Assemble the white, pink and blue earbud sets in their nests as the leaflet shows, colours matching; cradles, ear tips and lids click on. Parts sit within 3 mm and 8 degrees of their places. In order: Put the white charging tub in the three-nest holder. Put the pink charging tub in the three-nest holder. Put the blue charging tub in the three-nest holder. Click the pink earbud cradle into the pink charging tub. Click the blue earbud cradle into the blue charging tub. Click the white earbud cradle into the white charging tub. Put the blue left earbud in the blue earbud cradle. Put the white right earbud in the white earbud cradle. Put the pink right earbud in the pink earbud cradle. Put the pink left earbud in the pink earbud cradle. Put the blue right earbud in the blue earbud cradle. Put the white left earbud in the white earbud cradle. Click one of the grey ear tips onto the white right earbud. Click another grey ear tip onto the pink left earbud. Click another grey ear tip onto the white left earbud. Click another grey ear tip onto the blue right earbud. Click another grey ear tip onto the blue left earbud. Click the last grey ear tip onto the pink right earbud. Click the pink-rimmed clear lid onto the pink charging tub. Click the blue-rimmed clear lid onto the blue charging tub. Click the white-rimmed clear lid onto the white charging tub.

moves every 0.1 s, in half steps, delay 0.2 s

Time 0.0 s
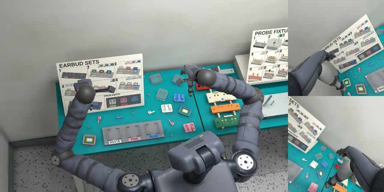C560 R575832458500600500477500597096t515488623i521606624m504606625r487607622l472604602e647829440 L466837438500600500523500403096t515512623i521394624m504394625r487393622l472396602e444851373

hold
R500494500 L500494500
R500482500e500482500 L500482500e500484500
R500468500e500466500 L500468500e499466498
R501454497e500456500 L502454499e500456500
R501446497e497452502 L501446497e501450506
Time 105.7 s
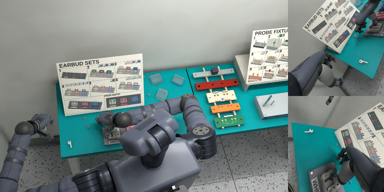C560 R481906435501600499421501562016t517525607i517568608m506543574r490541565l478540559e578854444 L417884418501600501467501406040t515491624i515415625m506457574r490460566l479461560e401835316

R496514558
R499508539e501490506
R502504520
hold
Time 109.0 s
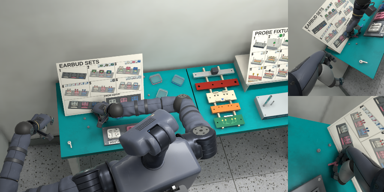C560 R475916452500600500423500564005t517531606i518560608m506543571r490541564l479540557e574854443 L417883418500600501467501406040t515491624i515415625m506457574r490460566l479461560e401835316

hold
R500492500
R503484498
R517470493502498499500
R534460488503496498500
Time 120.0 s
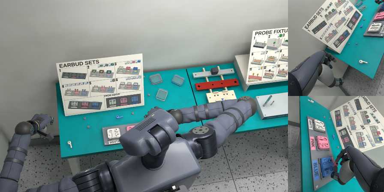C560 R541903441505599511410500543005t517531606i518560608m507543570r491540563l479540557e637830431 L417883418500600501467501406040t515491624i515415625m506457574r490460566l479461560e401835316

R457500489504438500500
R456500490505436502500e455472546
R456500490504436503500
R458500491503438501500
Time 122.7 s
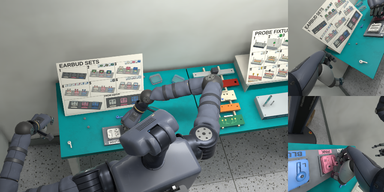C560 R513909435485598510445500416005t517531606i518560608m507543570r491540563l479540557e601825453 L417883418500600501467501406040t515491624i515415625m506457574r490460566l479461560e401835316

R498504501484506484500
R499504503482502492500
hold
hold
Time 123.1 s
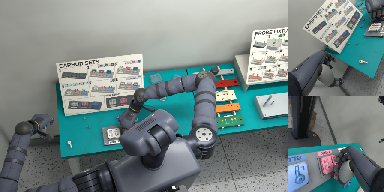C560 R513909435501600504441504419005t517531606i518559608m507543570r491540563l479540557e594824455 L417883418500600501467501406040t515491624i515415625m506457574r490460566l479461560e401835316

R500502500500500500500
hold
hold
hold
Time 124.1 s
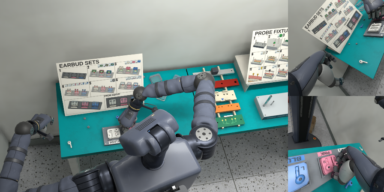C560 R514910435503600499441501419005t517531606i518560608m507543570r491540563l479540557e593825455 L417884418501600501467501406040t515491624i515415625m506457574r490460566l479461560e401835316

R499478503t499495500i499504500
R491486512t500496500i499507500m500500502r500500501l500500501
R479496523500498500500m500500503r500500502l500500502
R462500542501496502500e461506504
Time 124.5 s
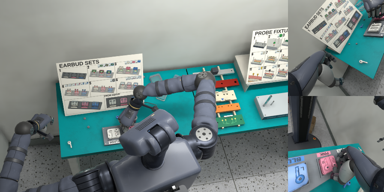C560 R513906435502600499441501419012t517526607i518564608m507543570r491540563l479540557e594824455 L417883418500600501467501406040t515491624i515415625m506457574r490460566l479461560e401835316

R447502557501496502500m500500502r500500502l500500502e446510503
R445508561501496502500e438516500
R450516553501496502500e442518496
R463514541502496503500
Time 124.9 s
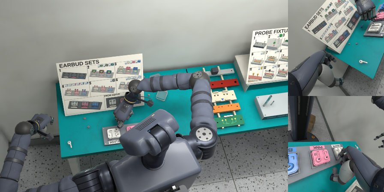C560 R506906444502600499443500418016t517525607i517568608m507543573r491540565l479540559e586825456 L417883418500600501467501406040t515491624i515415625m506457574r490460566l479461560e401835316

R478508526
R491504512
hold
R500500500
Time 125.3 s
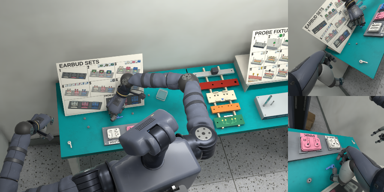C560 R497909453500600500445500416016t517525607i517568608m507543574r491540566l479540559e576829455 L417884418500600501467501406040t515491624i515415625m506457574r490460566l479461560e401835316

hold
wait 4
R500512500
R500524500
R502528499
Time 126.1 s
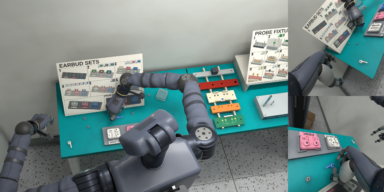C560 R497909453500600500445500416016t517525607i517568608m507543574r491540566l479540559e575830455 L417883418500600501467501406040t515491624i515415625m506457574r490460566l479461560e401835316

R500526500
R500520500
R500514500
R500506500
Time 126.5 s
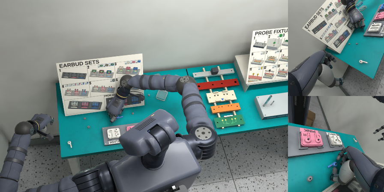C560 R497915453500600500445500416016t517525607i517568608m507543574r491540566l479540559e574834453 L417884418500600501467501406040t515491624i515415625m506457574r490460566l479461560e401835316

hold
hold
R500500500t500505500i500496501
R500498500
Ri500495500
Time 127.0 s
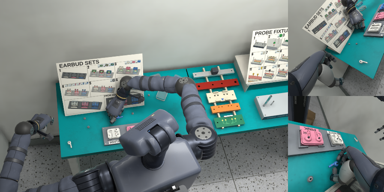C560 R497916453500600500445500416015t517525607i517568607m507543574r491540566l479540559e574834453 L417883418500600501467501406040t515491624i515415625m506457574r490460566l479461560e401835316

Rt501502500i501495500
Rt500502500i500495500
Ri500496500
Ri500499500
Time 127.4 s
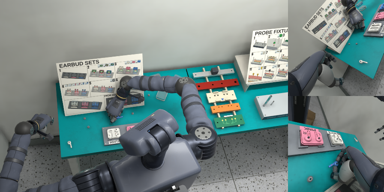C560 R497916453500600500445500416007t518530607i518562608m507543574r491540566l479540559e574834453 L417884418501600501467501406040t515491624i515415625m506457574r490460566l479461560e401835316

Rt500500499i500498499m500500499r499500499l500500499
Rm500500498r499500498l500500498
Rt501501499i501497499
Rm500500498r500500498
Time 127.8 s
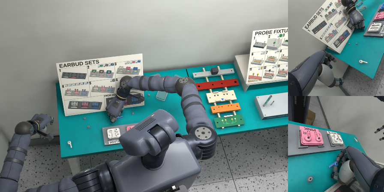C560 R497916453500600500445500416006t517530607i518560608m507543573r490540565l479540559e574834453 L417883418500600501467501406040t515491624i515415625m506457574r490460566l479461560e401835316

Rl501500499
Ri500498499
Rm500500499
R502498499
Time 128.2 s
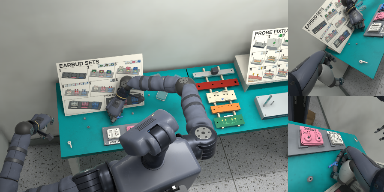C560 R497916453500600500445500416006t518531606i519560608m507543571r490540563l479540557e574834453 L417883418500600501467501406040t515491624i515415625m506457574r490460566l479461560e401835316

R502492499
R503484501
R509472495500510500500e524474510
R519460485501522502500
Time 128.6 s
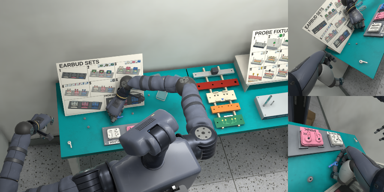C560 R497915453500600500445500416006t518531606i518560608m507543570r490540563l479540557e574833453 L417884418501600501467501406040t515491624i515415625m506457574r490460566l479461560e401835316

R535454473503536505500
R548454464506548506500
R555468460506556506500e596440499
R554486461505556504500
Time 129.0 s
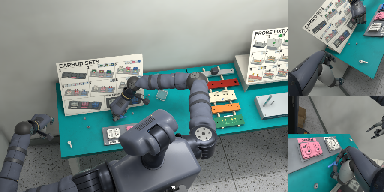C560 R504905448498600504426501433005t518531606i518559608m507543570r490540563l479540557e591823456 L417884418501600501467501406040t515491624i515415625m506457574r490460566l479461560e401835316

R546496467503548505500
R537498472502540503500e545474491
R535498476501534502500e555518480
R537500477502538503500e578558463
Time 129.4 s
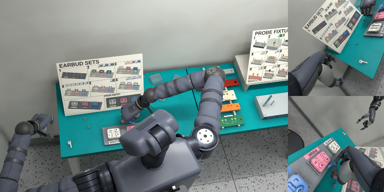C560 R513903442496600508408500461005t518531606i518559608m507543570r490540563l479540557e602814455 L417883418501600501467501406040t515491624i515415625m506457574r490460566l479461560e401835316

R550502479505546502500e591574446
R559500483508554502500e589564438
R562500488510558501500
R563500494509560500500
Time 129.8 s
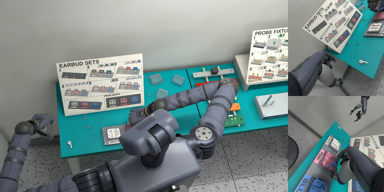C560 R523903437498599511400499492005t518531606i518559608m507543570r490540563l479540557e618823447 L417883418500600501467501406040t515491624i515415625m506457574r490460566l479461560e401835316

R563500506509560500500
R561500514511558499500
R553506521508554498500
R543510524505546497500
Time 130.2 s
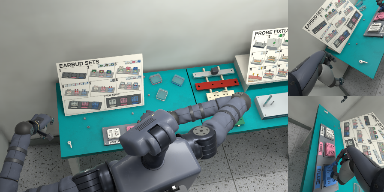C560 R539903437505598518409498541005t518531606i518559608m507543570r490540563l479540557e635832432 L417883418501600501467501406040t515491624i515415625m506457574r490460566l479461560e401835316

R528510521505532497500
R515508515503520498500
R507504508
R503502501501502497500
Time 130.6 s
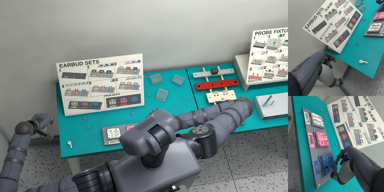C560 R546905441511598519422497562005t518531606i518559608m507543570r490540563l479540557e636834430 L417883418501600501467501406040t515491624i515415625m506457574r490460566l479461560e401835316

R500500500
hold
hold
hold
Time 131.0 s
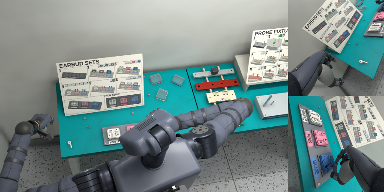C560 R547905442513597519423497564005t518531606i518559608m507543570r490540563l479540557e636835430 L417883418500600501467501406040t515491624i515415625m506457574r490460566l479461560e401835316

hold
R503508501498502505500
R503514501497504511500
R503512501
R503508501499502503500
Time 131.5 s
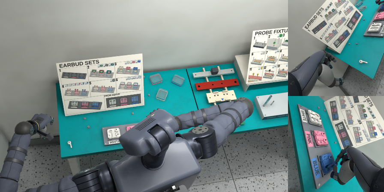C560 R547907442509598518424495565005t518531606i518559608m507543570r490540563l479540557e637835429 L417884418501600501467501406040t515491624i515415625m506457574r490460566l479461560e401835316

R500506500500514500500e489508509
R500504500500524500500
R500502500496514509500
R503504498492498518500
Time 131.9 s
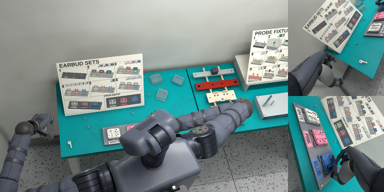C560 R547908442509598517429495571005t518531606i518559608m507543570r490540563l479540557e636835429 L417883418500600501467501406040t515491624i515415625m506457574r490460566l479461560e401835316

R504506500488492520500
R503506501483492519500
R501504502481494511500
R499502503480498502500
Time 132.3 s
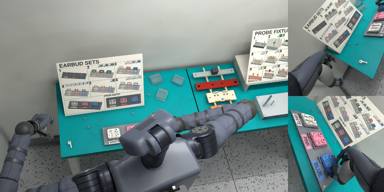C560 R547909442498600510430491571005t518531606i518559608m507543570r490540563l479540557e639833427 L417883417500600501467501406040t515491624i515415625m506457574r490460566l479461560e401835316

R499502503487500498500
hold
hold
hold
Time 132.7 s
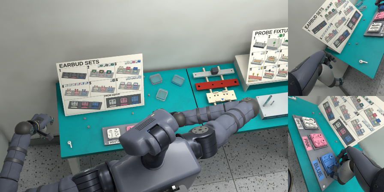C560 R547910442495600498429498571005t518531606i518559608m507543570r490540563l479540557e641830427 L417884418500600501467501406040t515491624i515415625m506457574r490460566l479461560e401835316

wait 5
R502502499
hold
hold
Li500499500
Lt500505501i500494501
Lt500512501i500487501
Lt500517500i501483499
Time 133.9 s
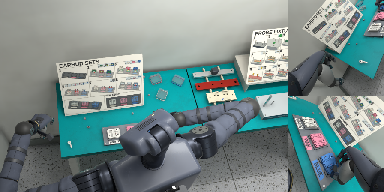C560 R547910441495600499429498571005t518531606i518559608m507543570r490540563l479540557e641830427 L417883418500600501467501406043t515492624i515413626m506457574r490460566l479461560e401835316

Lt500515498i501487497
hold
hold
hold
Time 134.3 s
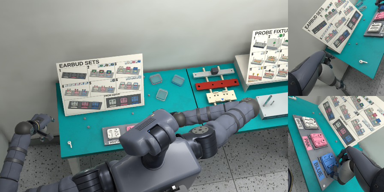C560 R547910441495600499429498571005t518531606i518559608m507543570r490540563l479540557e641830427 L417883418500600501467501406068t515510624i515398625m506457574r490460566l479461560e401835316

hold
Rt499500500 L511512499t500496501i500501500
R502500499i500499500 L522526499500502500500t500486501i500509500
R502498499t500499500i500501500 L537542497500506500500t500485500i500510500
R500494500t501498500i500502500 L548556496500506500500t500488496i500507498
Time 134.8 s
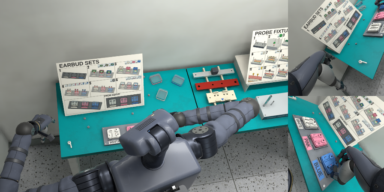C560 R547910441495600499429498571005t518531606i518559608m507543570r490540563l479540557e641830427 L419886417500600500466501406061t515506624i515403626m506457574r490460566l479461560e401836316

R498484501t501497501i500503500 L554564495500508500500t500491491i500509489
R503478501t500496500i500504500 L557566496500508500500t501488484i501512482
R516484505t499498500i499505500m500500501r500500501l500500501 L553562496500508500500t501490486i501510484
R534494508501504497500m500500503r500500502l500500502 L546554497500506500500t501489491i501509492
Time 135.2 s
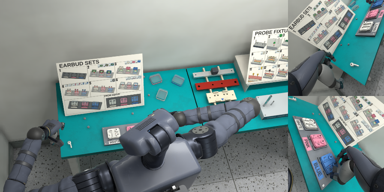C560 R547907441495600499429498571010t519528607i518563608m507543570r490540563l479540557e642828426 L431900416501600500461500408036t516489616i516419616m506457574r490460566l479461560e404844317

R560500501501506497500 L536538498500504500500t500491497i500506499
R580502487501506497500r500500502 L524524498t500497498i500503499r500500499l500500499
R573508463502506495500m500500501 L511512499t500500499i500503500r499500500l500499500
R555514446502506495500l500499501 Lt500499500i500504500
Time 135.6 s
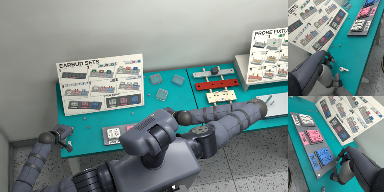C560 R559906441497600499432499573013t518527606i517566608m507543573r490540565l479540559e649821419 L439909416501600500458500409021t517478607i517428608m506457574r490460566l479461560e407850319

R533514452 Lr500500501
R515510466499504498500 Lt500496500i500502500
R506506483 Lt500498499i500502499r501500500l500501499
Lt501498500i500501500l500501500
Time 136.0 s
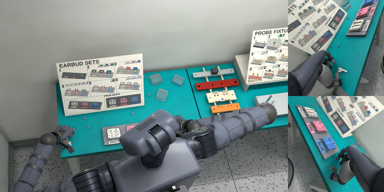C560 R568909432500600500435500576013t518527606i517566608m507543574r490540566l478539560e653818414 L439909416501600500458500409018t516477606i517431608m506457574r490460566l479460560e408850319

Lt501500500i500502500r500500499
Lt500498500i500504499m500500498r499500497l500499498
Lt500499500i500499500m500500501r499500500l501500500
Lr500500501
Lt500501500l500500501
